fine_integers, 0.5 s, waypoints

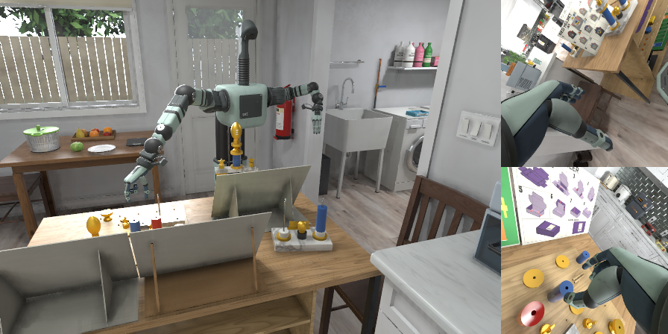R 463 -719 982, 19 1 -98, 10 -100 1, 34, tips 13 8 104, 13 71 105, 5 36 62, -8 34 55. L 218 401 1048, 1 1 -100, -77 64 0, 81, tips 13 10 103, 18 -89 104, 3 -90 105, -11 -90 102. Base. Camera 1609 -962 1507, -79 51 -34, 54 84 1
46306,-71865,98230,-31217,-1505,-3028,3354,1251,758,10411,1256,7134,10528,537,3608,6238,-814,3393,5521,21759,40060,104783,-13348,28346,95,8060,1262,1031,10331,1773,-8902,10426,337,-8950,10525,-1055,-9012,10209,0,0,0

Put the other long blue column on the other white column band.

42489,-72598,91723,-31208,-1509,-3017,3422,1257,767,10413,1265,7170,10525,540,3614,6171,-817,3395,5496,21733,39986,104815,-13348,28346,93,8060,1262,1029,10332,1773,-8900,10427,337,-8949,10526,-1055,-9013,10209,-1,32,3
